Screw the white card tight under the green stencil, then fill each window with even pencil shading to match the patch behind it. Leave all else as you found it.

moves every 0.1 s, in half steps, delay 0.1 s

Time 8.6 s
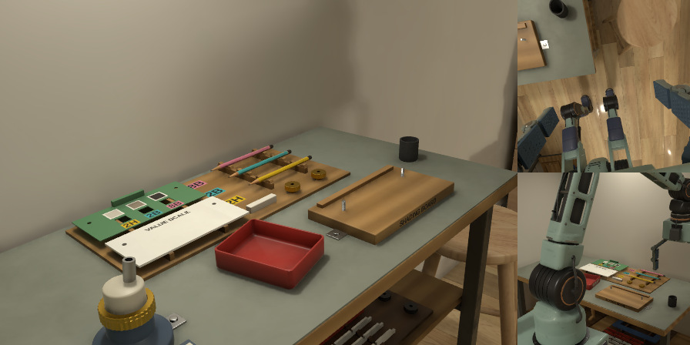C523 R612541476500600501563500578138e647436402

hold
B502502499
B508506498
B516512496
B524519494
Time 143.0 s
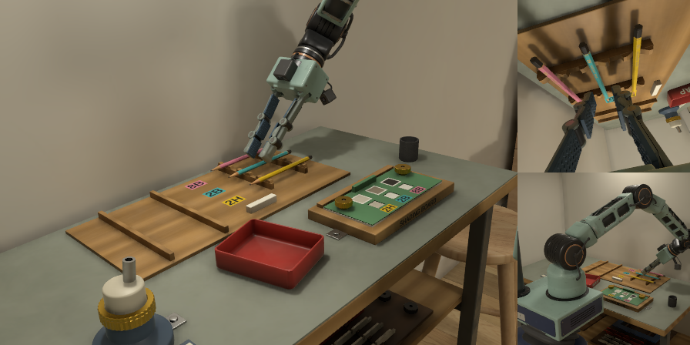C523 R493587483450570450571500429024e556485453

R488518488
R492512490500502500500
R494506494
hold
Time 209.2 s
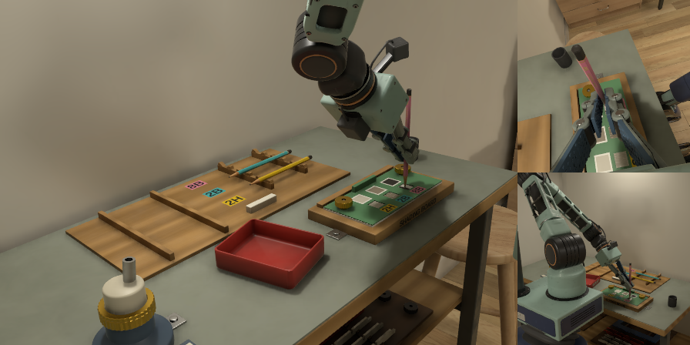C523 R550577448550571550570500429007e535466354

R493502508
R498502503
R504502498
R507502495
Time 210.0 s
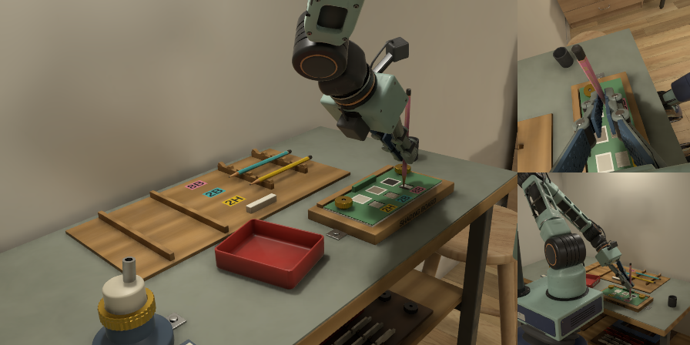C523 R550577447550571550571500429007e535466354

R511502490
R511502490
R510502492
R505502499
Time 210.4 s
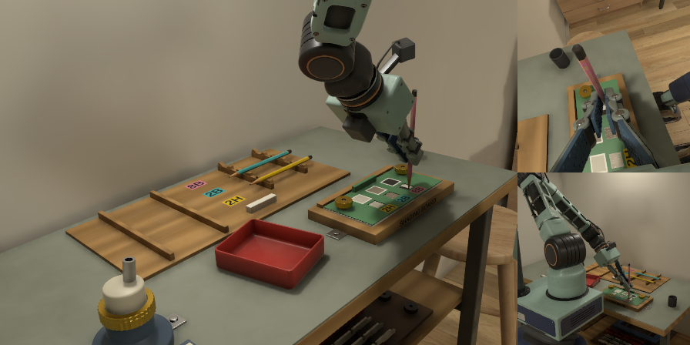C523 R552577446550571550571500429007e536465352

R499502506
R495502509
R492502509
R492502509
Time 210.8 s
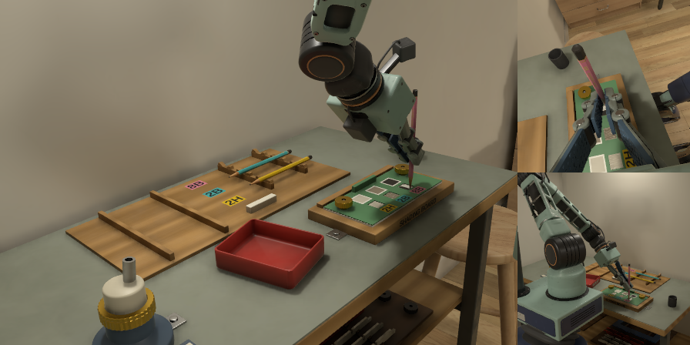C523 R552577446550571550570500429007e536465353

R491502511
R489502510
R489502510
R492502509
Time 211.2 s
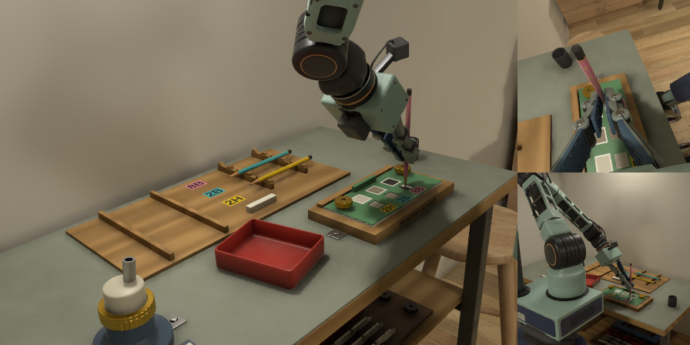C523 R550577448550571550570500429007e535466354

R493502508
R498502503
R504502498
R507502495
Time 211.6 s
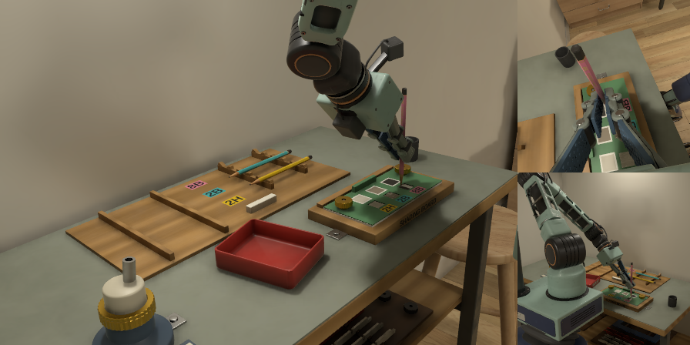C523 R549577449550571550570499429007e534466355

R510502492
hold
R504502498
hold
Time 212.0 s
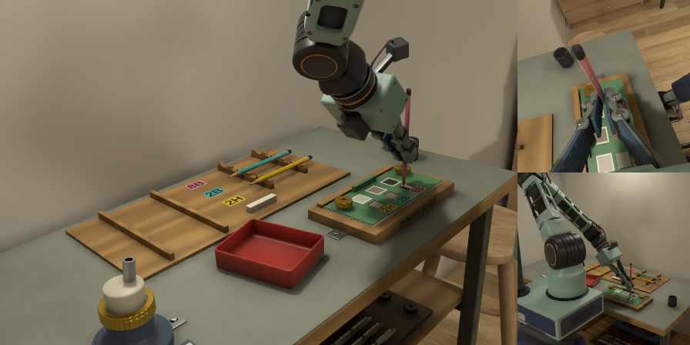C523 R550577448550571550571501429007e535466354

hold
R505502496
R508502493
R511502490
R511502490
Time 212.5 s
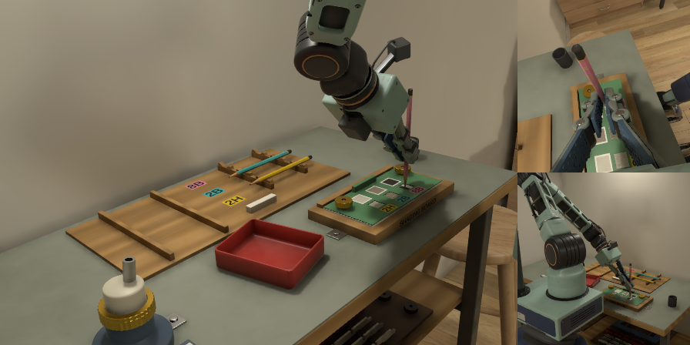C523 R551577447550571550571500429007e535466353

R511502490
R511502493
R505502499
R499502506
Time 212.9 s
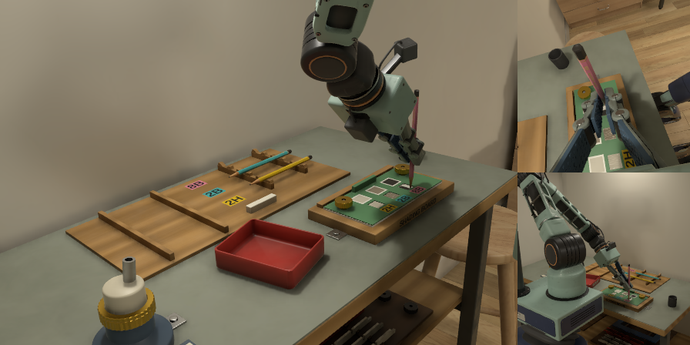C523 R553578446550571550571500429007e537465352

R495502509
R492502509
R491502511
R491502511
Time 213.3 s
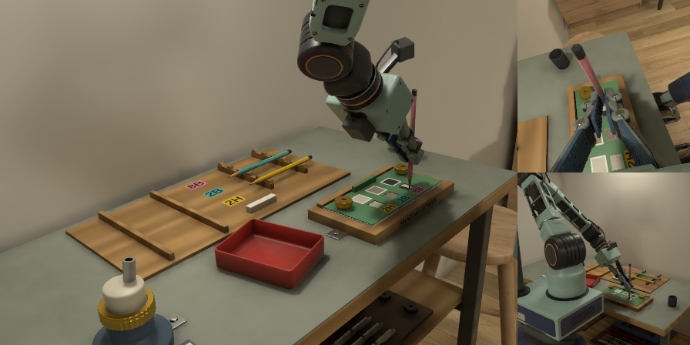C523 R552578447550571550570500429007e536465353

R492502509
R490502508
R489502510
R492502509
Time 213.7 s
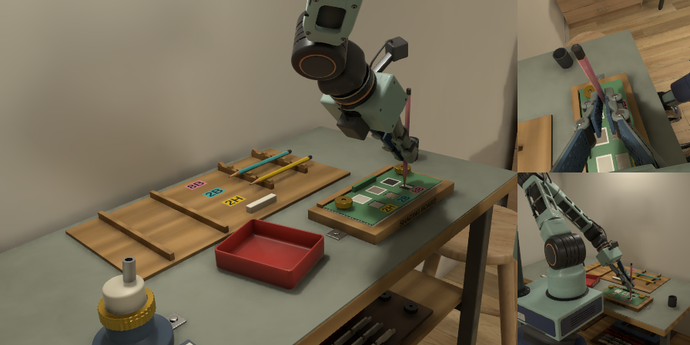C523 R550578448550571550570500429007e534466355

R498502503e501496505
R504502498
R508502493
R510502492
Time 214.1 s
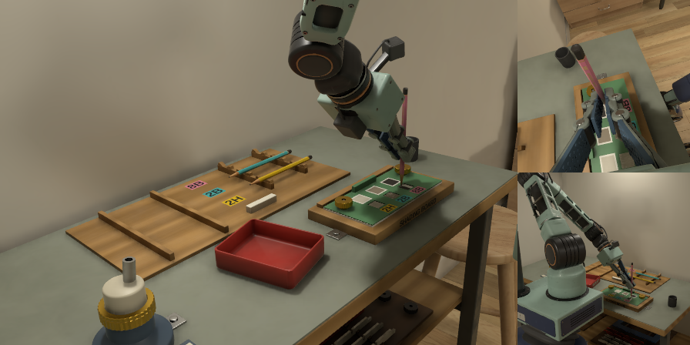C523 R550577449550571550571500429007e534466355

R510502492
R510502492
R511502490
R512502491
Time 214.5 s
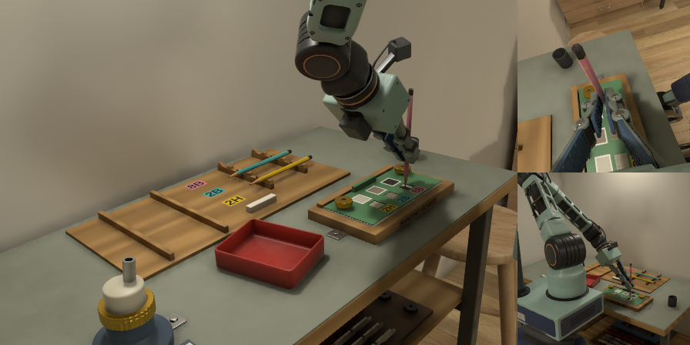C523 R551578448550571550571501429007e536465354

R512502491
R510502492
R503502499
R499502506
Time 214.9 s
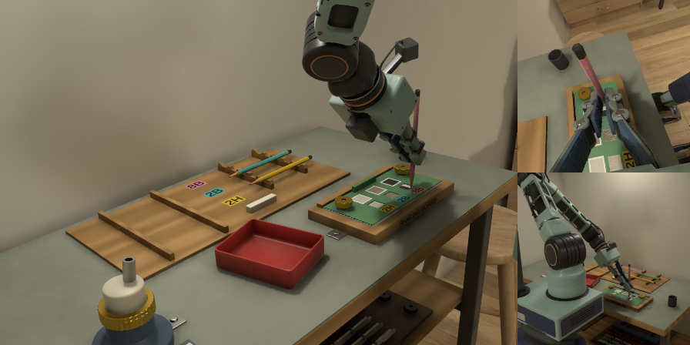C523 R553578446550571550571501429007e537465353

R495502509
R492502509
R490502508
R491502511
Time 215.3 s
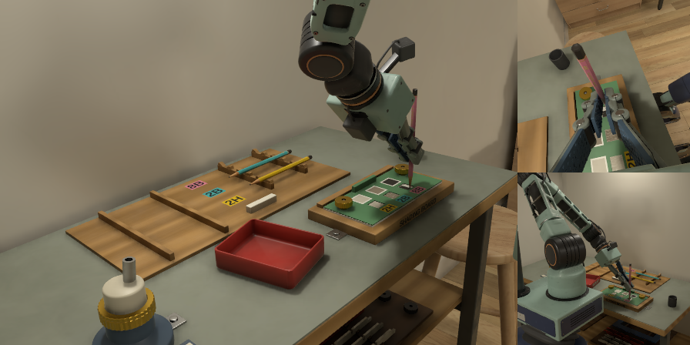C523 R552578447550571550570500429007e536465354

R491502511
R492502509
R490502508
R492502509
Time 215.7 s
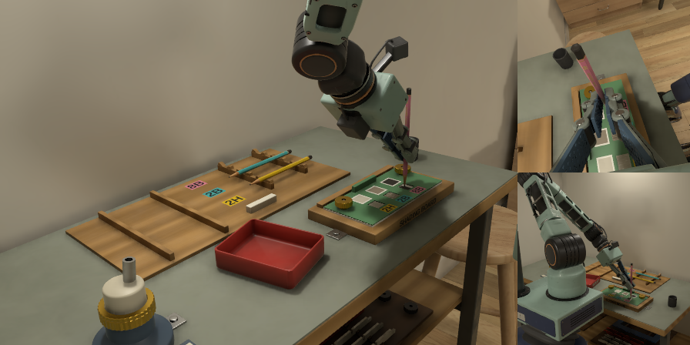C523 R550578449550571549570500429007e535466355

R498502503
R504502498
R508502493
R510502492
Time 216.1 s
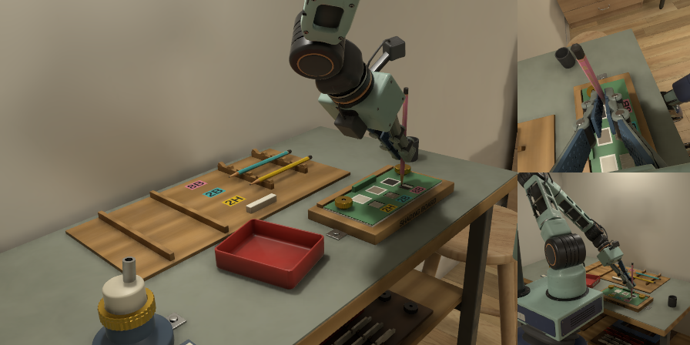C523 R550578449550571550571500429007e534466355

hold
hold
R503502499
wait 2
R506502497
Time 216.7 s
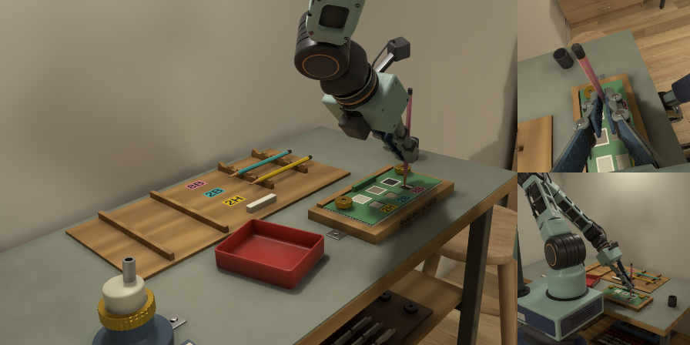C523 R551578448550571550571500429007e535466354

R508502493
R511502490
R511502490
R511502490
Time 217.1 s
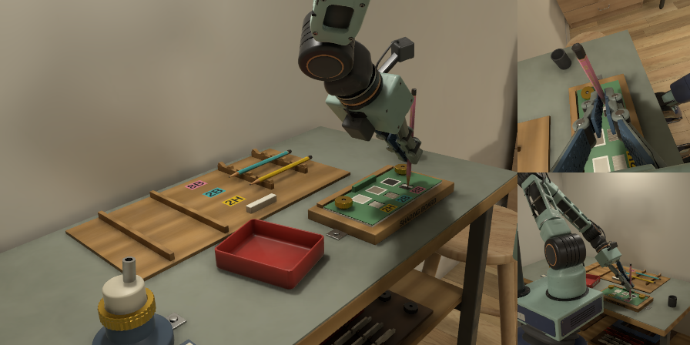C523 R552578447550571550571500429007e536465354

R508502493
R504502500
R499502506
R495502509
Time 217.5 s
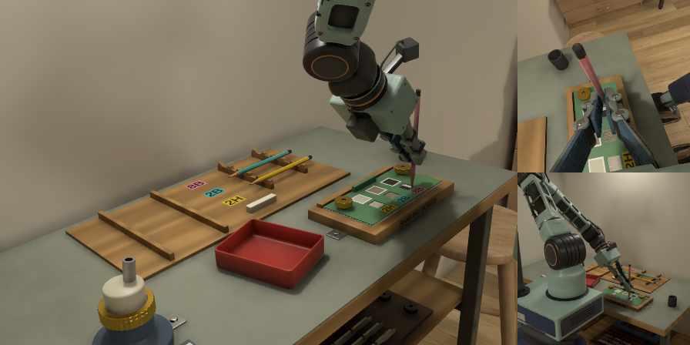C523 R553578446550571550571500429007e536465353

R492502509
R492502509
R492502509
R491502511
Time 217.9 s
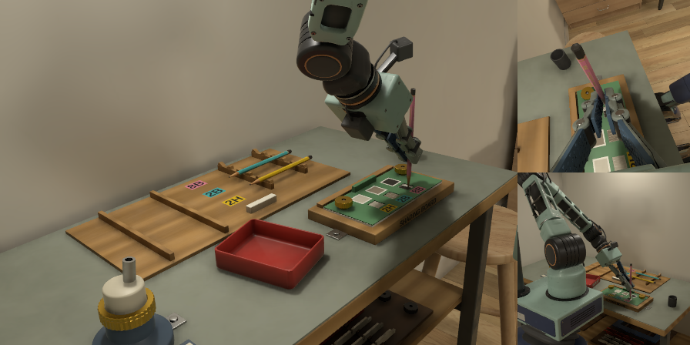C523 R552578448550571550570500429007e535465354

R489502510
R490502508
R493502508
R500502504
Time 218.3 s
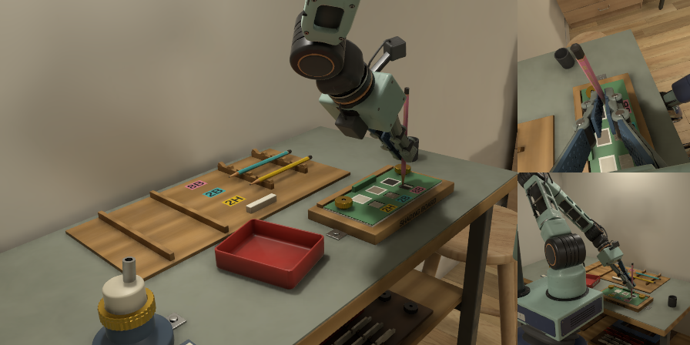C523 R550578450550571550570500429007e534466356

R505502499
R508502493
R510502492
R510502492
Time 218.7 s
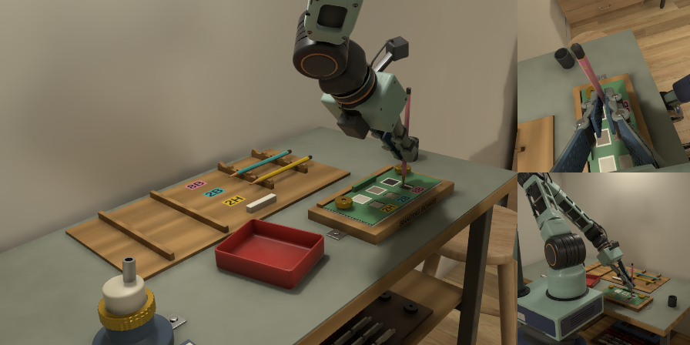C523 R551578449550571550571501429007e535466355

R510502492
R512502491
R512502491
R511502490
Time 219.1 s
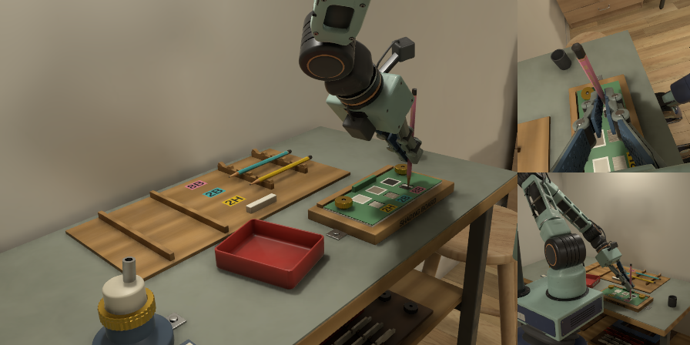C523 R552578447550571550571500429007e536465354

R510502492
R503502499
R499502506
R495502509
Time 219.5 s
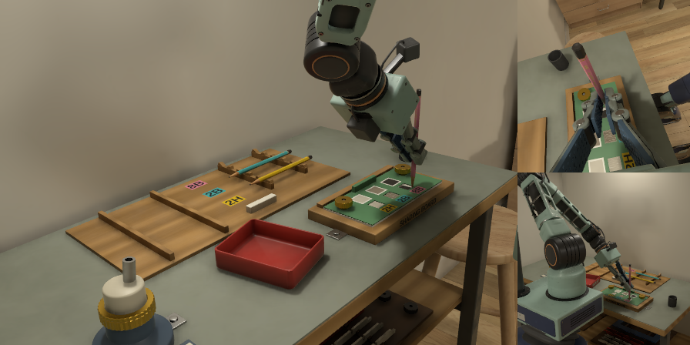C523 R553578446550571550571500429007e536465353

R492502509
R492502509
R492502509
R491502511
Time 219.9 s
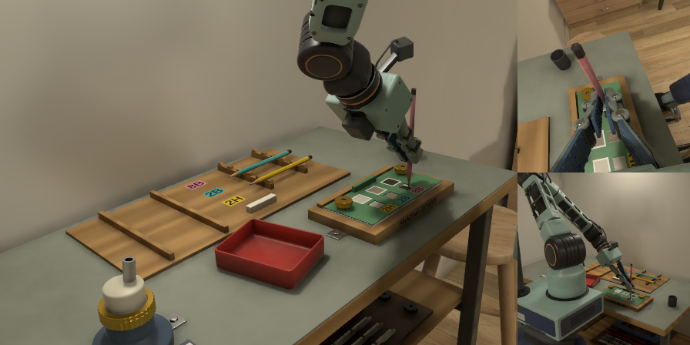C523 R552578448550571550570500429007e535465354

R489502510
R490502508
R493502508
R500502504
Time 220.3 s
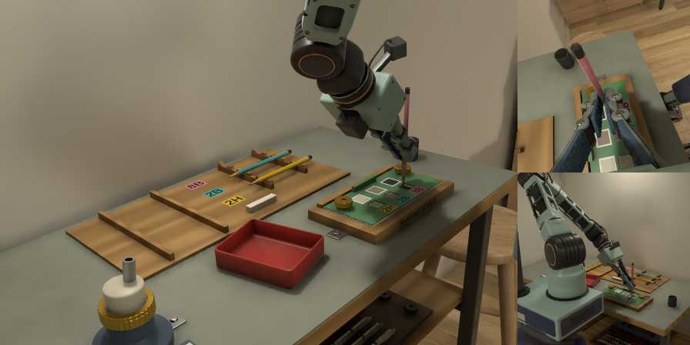C523 R550578450550571550570500429007e534466356

R505502499
R507502495
R510502492
hold
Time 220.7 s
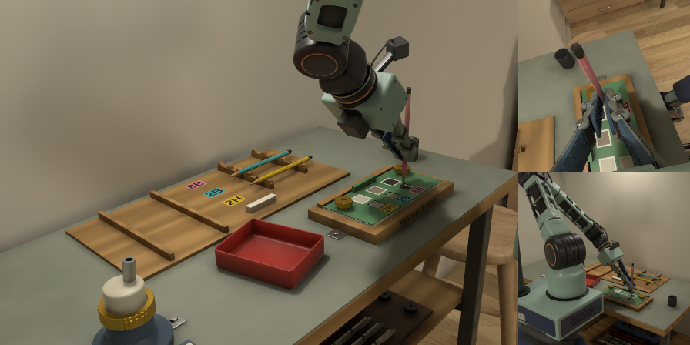C523 R551578449550571550571501429007e534466355

R504502498
hold
hold
R506502497
R510502492
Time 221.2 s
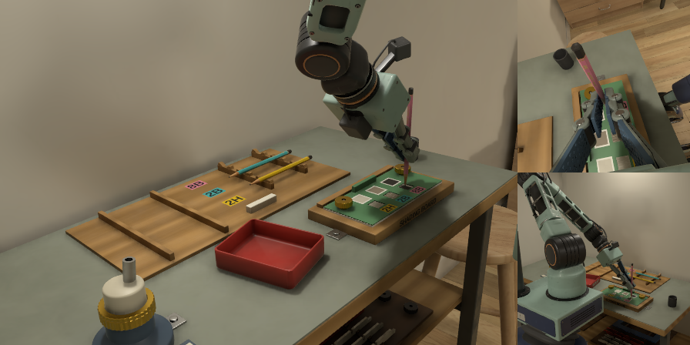C523 R551578449550571550571500429007e535466354

R512502491
R511502493
R510502492
R510502492
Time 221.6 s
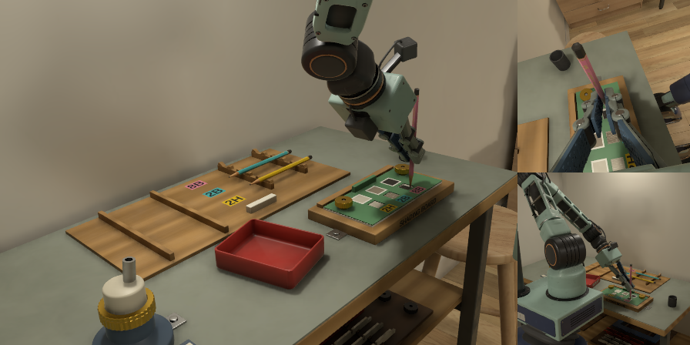C523 R553578447550571550571500429007e536465354

R504502498
R500502504
R495502509
R492502509
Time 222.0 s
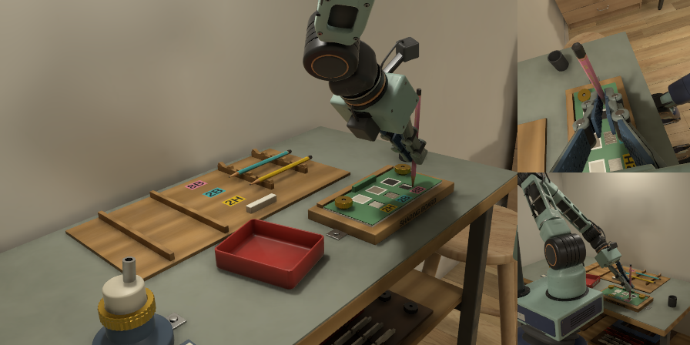C523 R554578447550571550570500429007e536465353

R489502510
R489502510
R492502509
R492502509
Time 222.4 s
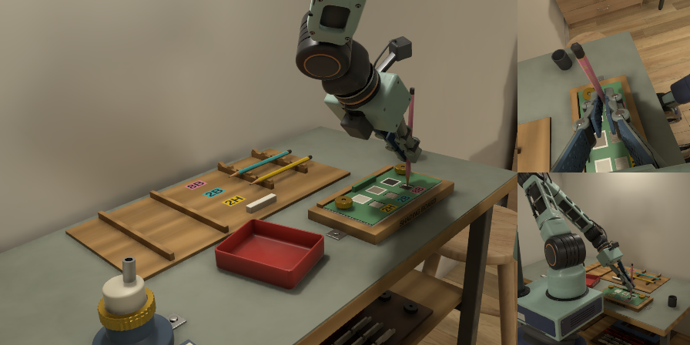C523 R552578449550571550570499429007e535466355

R492502509
R492502509
R498502503
R505502499
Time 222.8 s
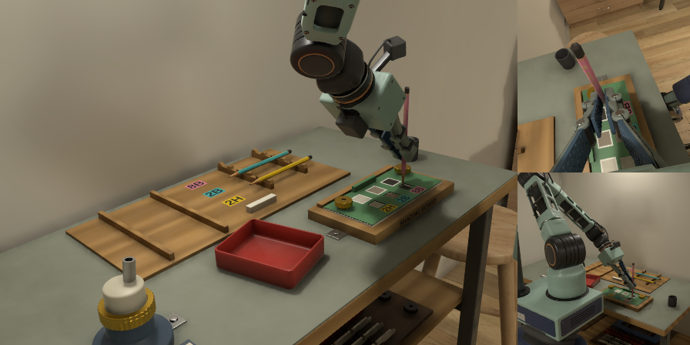C523 R550578450551571549570499429007e534466356

R508502493
R510502492
R510502492
R510502492
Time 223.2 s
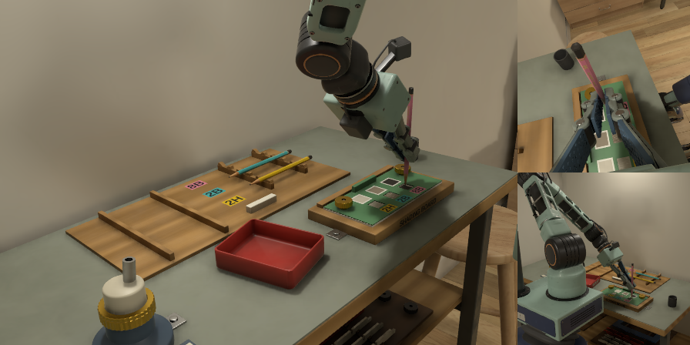C523 R551578449550571550571501429007e535466355

R512502491
R512502491
R510502492
R507502492
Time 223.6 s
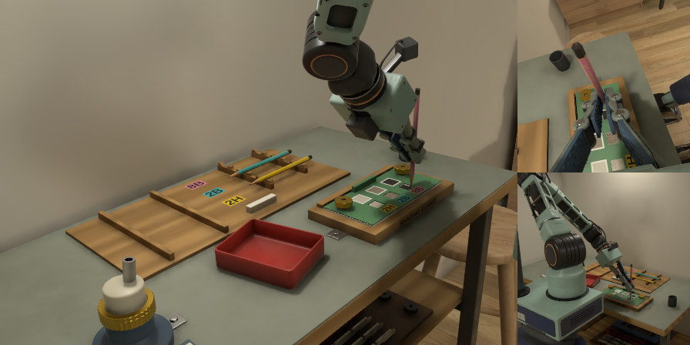C523 R553578447550571550571500429007e536465353

R504502498
R500502504
R495502509e495498513
R492502509e496500511
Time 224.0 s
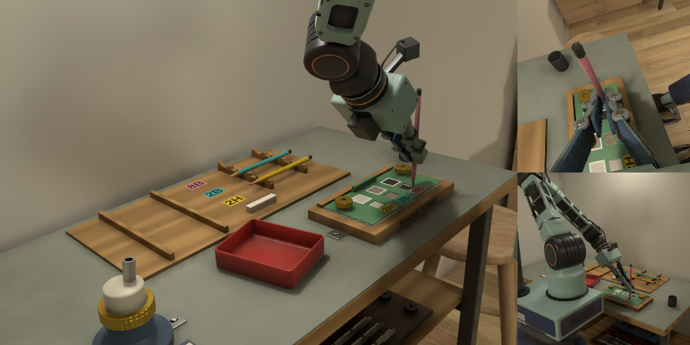C523 R554578447550571550570500429007e536465353

R491502511e495502509
R492502509
R494502506
hold
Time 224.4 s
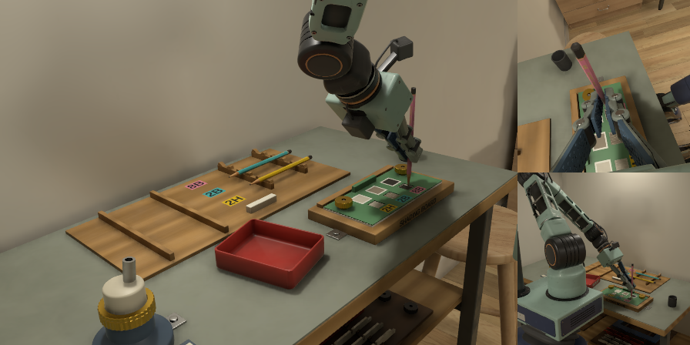C523 R552578449550571550570500429007e535465355

hold
hold
R495502504
R493502508
R492502509
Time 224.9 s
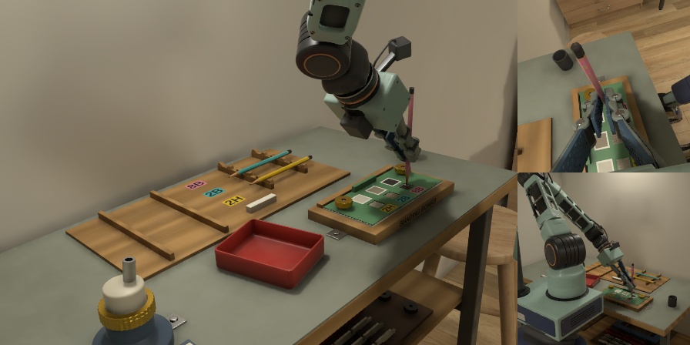C523 R552578450550571550570500429007e535466356

R493502508
R498502503
R504502498
R507502495
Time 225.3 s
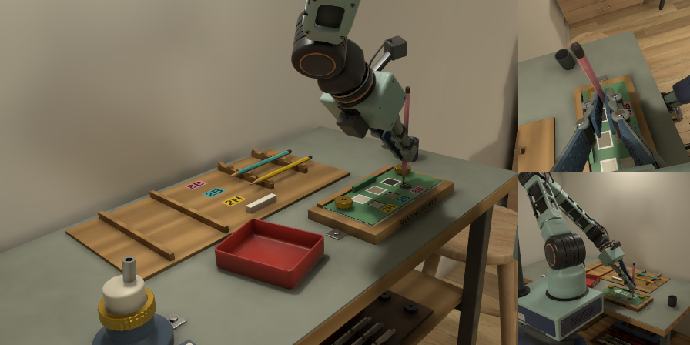C523 R551578450550571550570500429007e534466357

R510502492
R511502490
R511502490
R511502490
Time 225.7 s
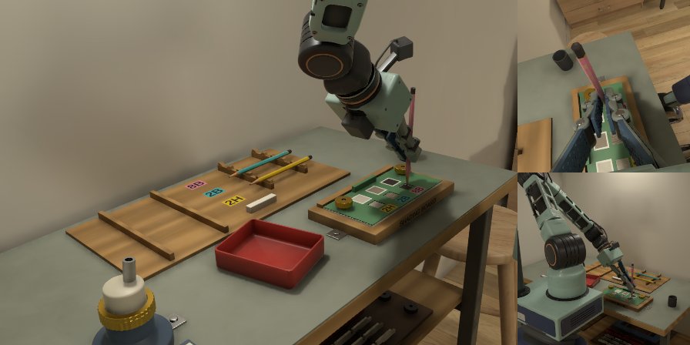C523 R552578449550571550571501429007e535465355

R510502492
R510502492
R510502492
R505502499
